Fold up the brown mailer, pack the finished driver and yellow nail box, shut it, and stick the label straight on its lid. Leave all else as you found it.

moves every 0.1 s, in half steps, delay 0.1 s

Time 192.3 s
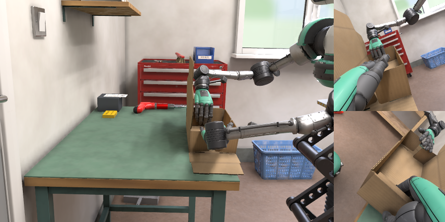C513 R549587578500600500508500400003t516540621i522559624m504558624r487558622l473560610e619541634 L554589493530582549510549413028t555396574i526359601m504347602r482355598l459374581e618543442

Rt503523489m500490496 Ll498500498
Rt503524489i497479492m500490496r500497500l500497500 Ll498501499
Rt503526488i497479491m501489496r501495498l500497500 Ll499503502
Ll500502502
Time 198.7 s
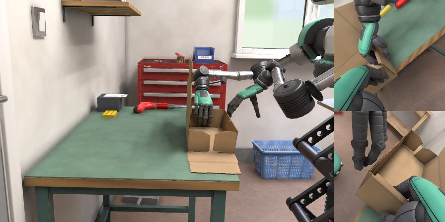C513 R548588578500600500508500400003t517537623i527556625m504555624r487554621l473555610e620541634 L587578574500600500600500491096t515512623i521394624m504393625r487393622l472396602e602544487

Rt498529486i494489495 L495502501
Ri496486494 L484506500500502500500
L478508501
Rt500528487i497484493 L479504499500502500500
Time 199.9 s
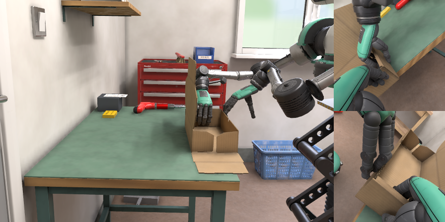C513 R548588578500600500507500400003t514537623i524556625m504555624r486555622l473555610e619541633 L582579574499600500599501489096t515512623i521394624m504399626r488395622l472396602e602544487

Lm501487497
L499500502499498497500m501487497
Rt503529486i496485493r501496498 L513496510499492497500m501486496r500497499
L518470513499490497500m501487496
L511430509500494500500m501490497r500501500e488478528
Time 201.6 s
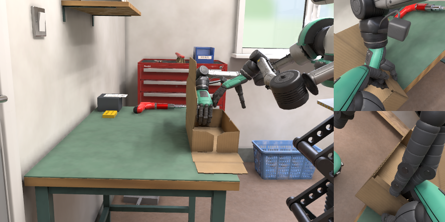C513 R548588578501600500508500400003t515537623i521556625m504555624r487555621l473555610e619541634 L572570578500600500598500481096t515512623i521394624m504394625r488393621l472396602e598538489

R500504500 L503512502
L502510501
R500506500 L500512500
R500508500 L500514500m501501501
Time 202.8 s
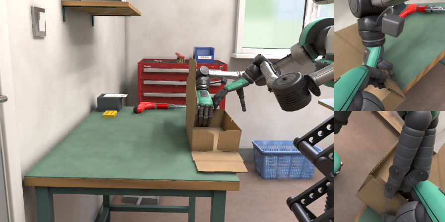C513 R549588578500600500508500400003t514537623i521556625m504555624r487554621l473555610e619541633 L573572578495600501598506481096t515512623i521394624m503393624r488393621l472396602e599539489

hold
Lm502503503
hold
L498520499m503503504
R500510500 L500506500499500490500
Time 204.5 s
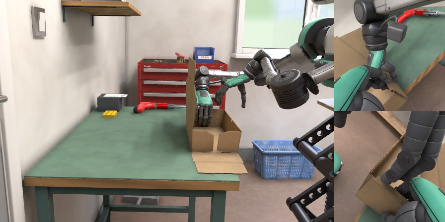C513 R548588578500600500508500400003t515538623i520556625m504555624r487555621l473555610e620541634 L574568578494600501597506477078t515501624i521409625m504405625r488405621l473403606e598537487

L501504498503506511500t500487500i500511500m500512500r500512500l500509503
L501504498503506511500t500487500i500512500m500512500r500512500l500511502
L501502498504508512500t500489500i500512500m500512500r500512500l500512500
L499504497504508512500t500490500i500512500m500512500r500512500l500510500
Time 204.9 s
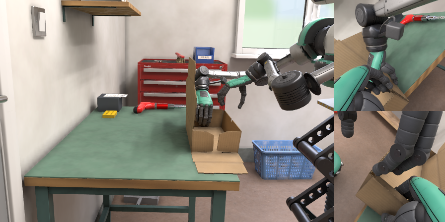C513 R548588578500600500508500400003t515538623i520556625m504555624r487555621l473555610e620541634 L574568578486599504595514472048t515485624i521424626m504421625r488421622l473416610e598538484

L497504498503506511500t500491500i500511500m500512500r500512500l500510500
L496504500503506511500t500491500i500506500m500511500r500510500l500512500
R500508500 L496506500504506512500t500491500i500504500m500506500r500505500l500511500
L496506500504508512500t500497500i500501500m500503500r500503500l500504500
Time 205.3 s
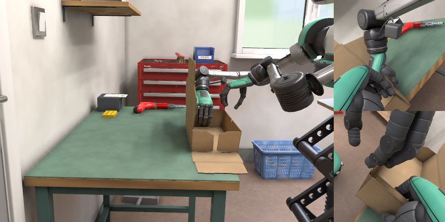C513 R548588578500600500508500400003t515538623i520556625m504555624r487555621l473555610e619541633 L573569578478597507592523468023t515474624i521436626m504435626r488435622l472430609e599538480

L497504498504508512500t500499500l500503500
L496504500504506512500t500497499i500503499m500502499
L496504500505506510500t500498500i501500500m500501500
L497504501505508510500i500499500
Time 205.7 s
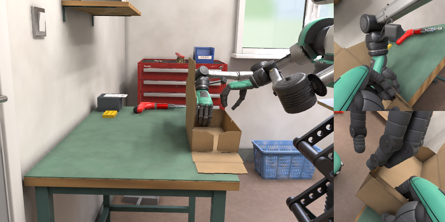C513 R548588578500600500508500400003t515538623i520556625m504555624r487555621l473555610e619541633 L572570578470595512588532465017t515470624i521439625m504438625r488436622l472435609e599539477

L496502500504508512500m500499500
L496504500504506512500
L496504500505506510500e499496486
L496504500505506510500
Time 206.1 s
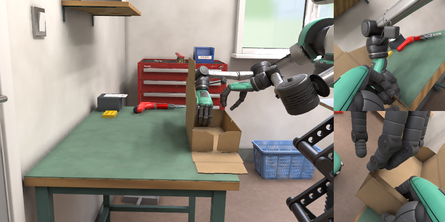C513 R548588578500600500508500400003t515538623i520556625m504555624r487555621l473555610e619541633 L572570578463592517583540462018t515469624i521437625m504437625r488437622l472435609e600539474

L496504500507508511500
L497504501507508511500
L496504500505506510500
L497504501505506510500
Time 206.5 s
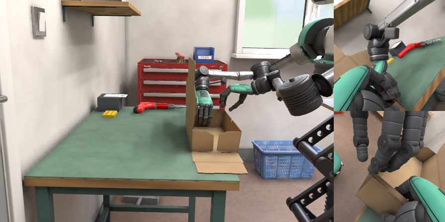C513 R548588578500600500508500400003t515538623i520556625m504555624r487555621l473555610e619541633 L571571578457587523577549459018t515469624i521437625m504437625r488437622l472435609e600539471

L497504501505508510500
L497504501507508511500
L496504500507506511500
L497504501505504508500
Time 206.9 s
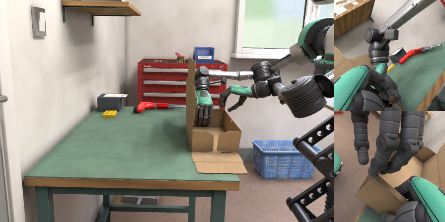C513 R548588578500600500508500400003t515538623i520556625m504555624r487555621l473555610e619541633 L570571578452583529571556458018t515469624i521437625m504437625r488437622l472435609e602540468

L497502501502504504500
hold
L498500499500500500500
L500500500
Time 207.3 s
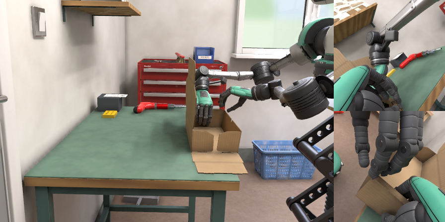C513 R548588578500600500508500400003t515538623i520556625m504555624r487555621l473555610e619541633 L569571578450581531569559457018t515469624i521437625m504437625r488437622l472435609e602540467

hold
hold
L490506501
L482510503
L480508502
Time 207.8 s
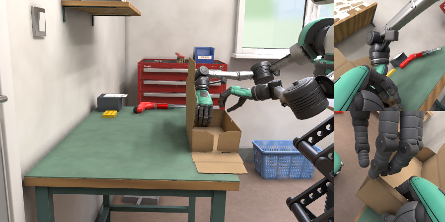C513 R548588578500600500508500400003t515538623i520556625m504555624r487555621l473555610e619541633 L569572579450581531569559458018t515469624i521437625m504437625r488437622l472435609e602540468

L486502501
L487500499e495492501
L484502500
L481502500t498498499
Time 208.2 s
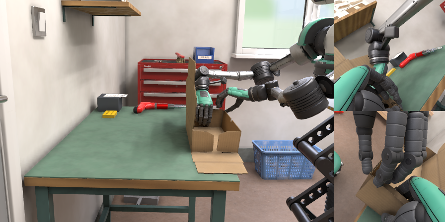C513 R549588578500600500508500400003t515538623i520556625m504555624r487555621l473555610e619541633 L566572579450581531569559457019t516471625i521437625m504437625r488437622l472435609e601539468

L482502499
L487500499t498497499
Lt498497500
Lt497496500
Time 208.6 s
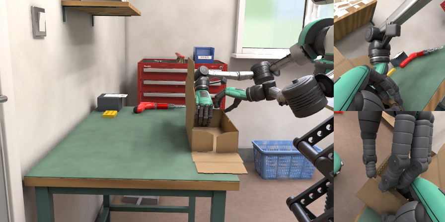C513 R549588578500600500508500400003t515538623i520556625m504555624r487555621l473555610e619541633 L564572579450581531569558457020t516472625i521437625m504437625r488437622l472435609e601539468

hold
L492504498t497495499
L490508497t497494499
L489510496
L488512497t496495498
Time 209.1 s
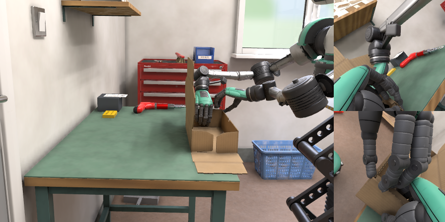C513 R548588578500600500508500400003t515538623i520556625m504555624r487555621l473555610e619541633 L565573579451581531569558457018t517470625i521437625m504437625r488437622l472435609e601539468

L488514497t495495498
R501510498 L488516497
L488518497
Rt506528487m501489494r500498499 L485520498t498496499i500502499r500505500l500504500
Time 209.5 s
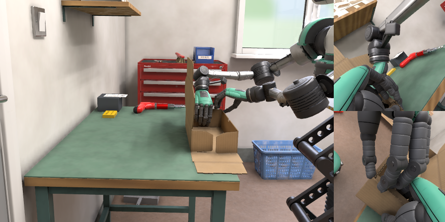C513 R548588578500600500508500400003t514537623i520556625m504555624r487555621l473555610e619541633 L565573579450581532569559458018t516469624i521437625m504436625r488437622l472435609e601540468

R500512500 L485524498t499493498i500504499m500502500l500505500
L485526498
L485528498
R501514498 L485532498
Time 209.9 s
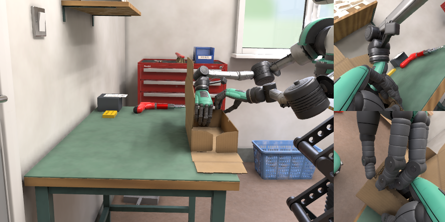C513 R548588578499600500508500400003t515537623i520556625m504555624r487555621l473555610e619541633 L565574579449580532568560458016t517469624i521441624m504435624r488441622l472440609e602540468

L483534497
L482536499
R500516500 L480538498
Lt498495499
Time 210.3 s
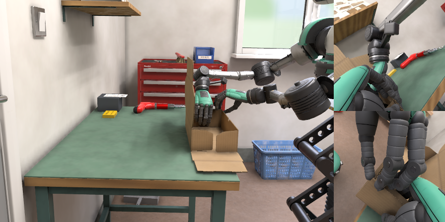C513 R548588578499600500508500400003t514537623i520556625m504555624r487555621l473555610e619541633 L565574579448579532567561458016t518468623i521441624m504433623r488441622l472440609e602541468

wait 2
Rt506525489i500485493m501491495r500499499
Rt505520493i500488495m501492496r500499500
R500518500t505516495i500490496m500493497
Rt504514495i500491497m500494497r500500501
R500520500t504513495i500493497m500495497
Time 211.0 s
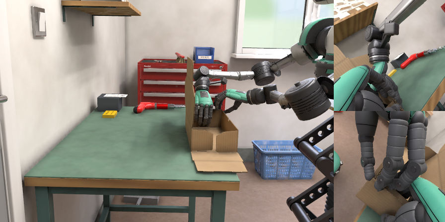C513 R548589578499600500508500400004t515536624i521555624m504555624r487555622l473555610e619541633 L565574579448579532567561458016t518468624i521441624m504433623r488441622l472440609e602541468

Rt503512496i500494498m500496498
Rt501512497r501497499
Rt501511497
Ri500495498r501497499
Ri500496498m501498499r500498499
hold
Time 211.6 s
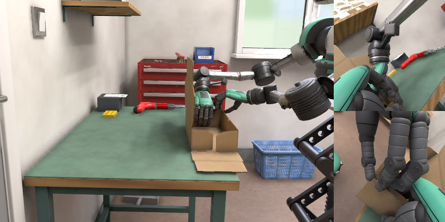C513 R549589578499600500508500400005t514535624i521555624m505554623r487553621l473555610e619542633 L565574579448579532567561458016t518468624i521441624m504433623r488441622l472440609e602541468

hold
Rt502511496i500496499 L481538496
L483542497
Rt503511497 L484544495
L484546495e502502501
L484546495
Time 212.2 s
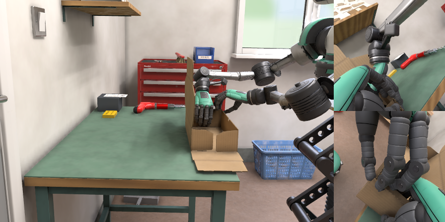C513 R549589578499600500508500400005t514535624i521555624m505554623r487553621l473555610e619542633 L565575579447579533567562458016t518467623i521441625m504432623r488441622l472440609e602541468

L484548495
L484550495
L483552494
hold
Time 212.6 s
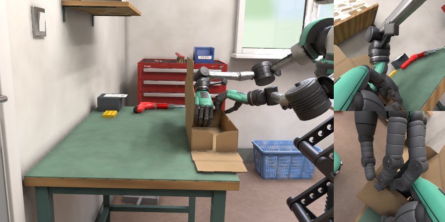C513 R549589578499600500508500400005t515535624i521555624m505554623r487553621l473555610e619541633 L565575579447578533566563458016t518465623i521439625m504430623r488441622l472440609e603541468

Ri499497499m499498500
hold
hold
hold
R498512503 L481542496
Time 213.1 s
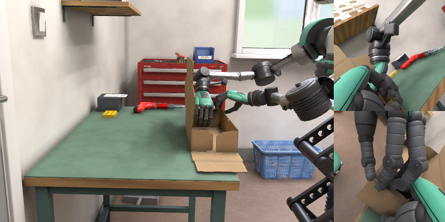C513 R549589578499600500508500400005t514535624i521555624m504554623r487553621l473555610e619542633 L565575579446578533566563458016t518465623i521439625m504429623r488441622l472440609e603541468

R498510503 L483532497
R496506502t504511496i500496499 L483524497
R496504502 L483516497
R499502502 L485508498
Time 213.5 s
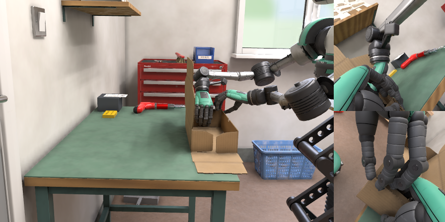C513 R549589578500600500508500400005t515535624i521556625m504555624r487553621l473555610e619541633 L565574579448579532567561458016t518467624i521440625m504432624r488441622l472440609e602541467

R499500502 L487502499
R499498502 L488496497e493488500
R499496502 L490492497e491486499
L494492499
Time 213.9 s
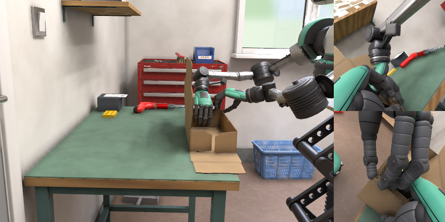C513 R548589578500600500508500400005t515536623i521556625m504555624r487554622l473555610e619541633 L564573579450581531569559457016t518469624i521441625m504435625r488441622l472440609e601539467

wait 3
R503502499t503509498i500496499r500499499l500499500
Rt501503500i500499500m500499500r500499500 Lt498496499m500502499
R502502497t500499500i500501500m500501500r500501500l500501500 Li500499500
Ri500502500m500502500r500502500l500502500
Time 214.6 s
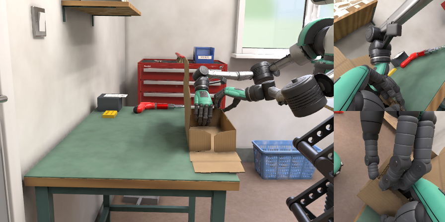C513 R548588578500600500508500400006t515534624i521556625m503555624r487554622l473554610e619541633 L564572579450581531569559457016t517469624i521441624m504436625r488441622l472440609e601539468

R500502496t500499499i500502500m500502500r500503500l500503500 Lt498497499m500501500
R500500496t501498500i500503500m500503500r500503500l500504500 Lt498496499
Rt501497500i500504500m500503500r500504500l500504500 Lt499496499i500501500
R499500497m500503500 Lm500502500
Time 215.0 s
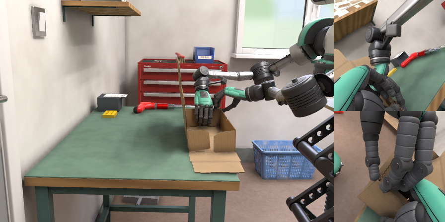C513 R549588577500600500508500400013t515531624i521560625m503558624r487557622l473558610e619541633 L563572579450581531569559458015t516468624i521440625m504436625r488441622l472440609e601539468

Rm500502500 Lr500501500
Rt500500499 Ll500501500
Ri500499500 Lt499499500i500499500
Lt499500500
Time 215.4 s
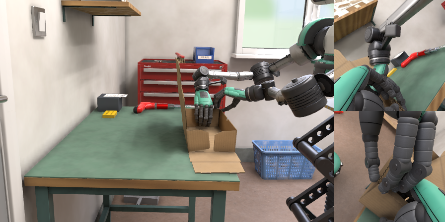C513 R548588577500600500508500400018t515529624i521563625m503561624r487560622l473560610e619541633 L563572579450581531569559458013t517467624i521441625m504436626r488442622l472440609e601539468

Rm500499500
Lt499500500i500499501m500501500
hold
Rt500501500i500498499 Lt498500500
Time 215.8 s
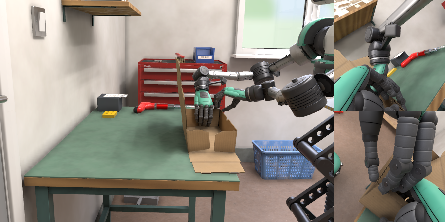C513 R548588577500600500508500400017t515529623i521562625m503561625r487560622l473560610e619541633 L563572579450581531569559458015t517468624i521439625m504437626r488442622l472441609e601539468

R498500499 L501504498t498500500
R496500500t500502500m500499499 L501508498
R493500500 L503512499t499500500
R493498500 L502512501
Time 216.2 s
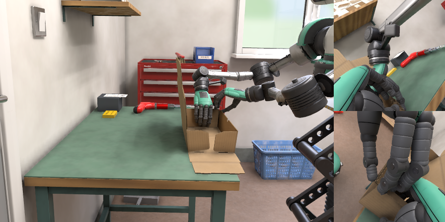C513 R548589577500600500508500400016t515530623i521561625m503561624r487560622l473560610e619541632 L564573578450581531569559458016t516468624i521439625m504436626r488442622l472441609e601539467

R493498500 L502516501m500501500
R493500500t500502500 L502518501
R493502500 L502518501
hold
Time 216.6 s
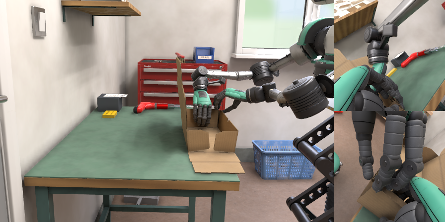C513 R547588577500600500508500400016t515530624i521561625m503560624r487560622l473560610e618541631 L564574578449580531568560458017t516468624i521439625m503433626r488442622l472441609e602540468

hold
Lt500501500i500498500m501505499r500494500l500494500
Rt499500501i500502501m501500502r501497500l500496500 Lm501506499
R499502502t499499501m501498502r501495500l500494500
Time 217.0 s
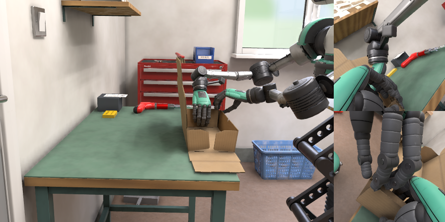C513 R546588577500600500508500400017t516529624i521562625m504561624r487559622l472559610e618541631 L564574578449580531568560458019t515469624i521438625m504433625r488438622l472436609e602540468

Rm500497501r500495500l500494499 Lm501507499
Ri500501500m500495500r500501500 Lm501508499
Rm500494500r500502500l500498500 Lm501509499
Rt500504499i500499499m500499499r500499500l500503500 L499500502500500500500
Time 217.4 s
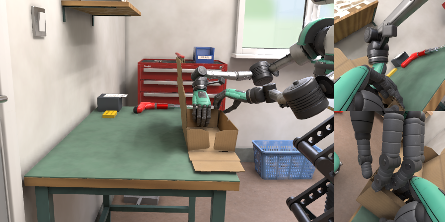C513 R546588577500600500508500400017t515528625i521563625m504557626r487558622l472553609e618541631 L564574578449580531568560458019t515469624i521437626m504434626r488436622l472435609e602540468

Rt501507499i500497500r500499499 Lm500510499
Ri500497500m500500499 Lm500509498
Rt500505499r500499500
Rr500501500
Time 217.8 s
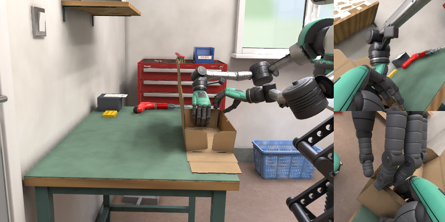C513 R546589577500600500508500400013t515531625i521560625m504558625r487556622l472557609e618541632 L564573578448579531568561459018t515470624i521437625m504438626r488436622l472435609e602540468

R499500497t500509498i500497499m500496499r500499500 L502510501t499499500
Rt501516495i500493498m501494498r500498499 L504518500499502495500t499498500m500506497
R498500496t501520493i499492497m501494497 L507526500497502493500
R498500499t502521493i499492497m501492497l500499500 L505526499m500506497
Rl500498500 L503524499497500493500
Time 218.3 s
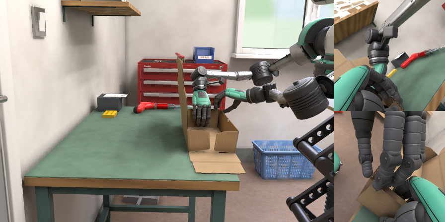C513 R546589577500600500508500400010t515532624i521557624m505557625r487556621l472557609e617541631 L564574578448580531568560458018t515469624i521437626m503435625r488436622l472435609e602540467

R498500503r501498499 Lm501509498
R498500503 Lt500501500m501511498
R498500503
R498500503 Lm501512498
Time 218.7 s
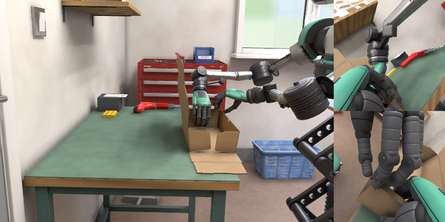C513 R546589577500600500508500400009t515533624i520557624m505557626r488556621l472555609e618541631 L564574578449580531568560458019t515469624i521437626m504433625r488436622l472435609e602541467

Lm501513498
Lm501514497
hold
Lm501514497
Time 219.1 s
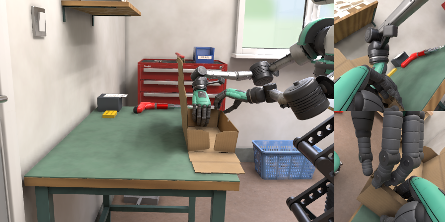C513 R546588577500600500508500400008t515534624i520558624m505557626r488556621l472555609e618541631 L565574578449580531568560458019t514469624i521437626m504435626r488436622l472435609e602540467

hold
R498500503500500500500 Lm500514496
Lm500514496
hold
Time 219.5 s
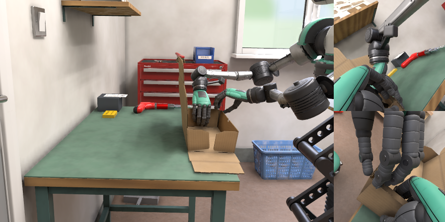C513 R546588578500600500508500400008t515534624i520558624m505557626r488556621l472555609e618541632 L565573578449580531568560458018t515469624i521437626m504436626r488436622l472435609e602540467

R497502501 Lm501514496
hold
Lm501515496
hold
Lm500515495
hold
R495502501
Lm501515495
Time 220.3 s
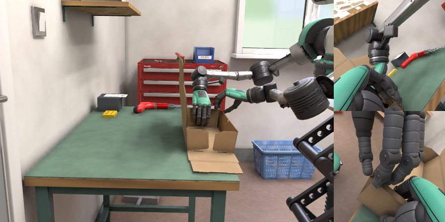C513 R546588578500600500508500400008t515534624i520558624m505557626r488556621l472555609e618541631 L565573578449580531568560458018t515470624i521437626m504436626r488436622l472435609e602540467

hold
Rt500518493m500492496
hold
Rt500519493i500492497
Rt502530487i500486495m500489495r500497499 Lm501515494
Rt503534484i500484493m500488494
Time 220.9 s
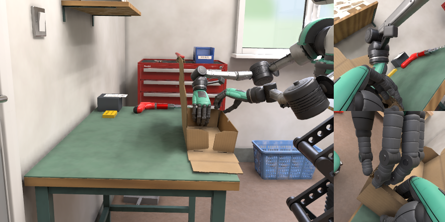C513 R546588578500600500508500400007t516534624i521557624m505556625r488556621l472555609e618541631 L564573578448580531568560458018t515470624i521437626m504437626r488436622l472435609e602540467

Rt503535483i499483493m500487494r500497499 Lt501499500
R496502500l500499500
Rr500497499 Lt500498500
R495504501 Lm500514496
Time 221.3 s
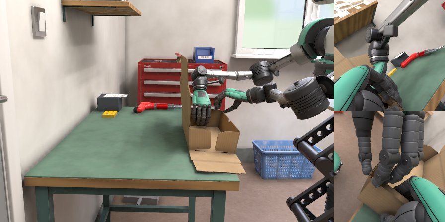C513 R546588578500600500508500400003t516537623i521556624m503555625r488555621l472554609e618541631 L565573578449580531568560458018t516470625i521437626m505438625r488436622l472435609e602540467

Lt499498500
hold
hold
hold
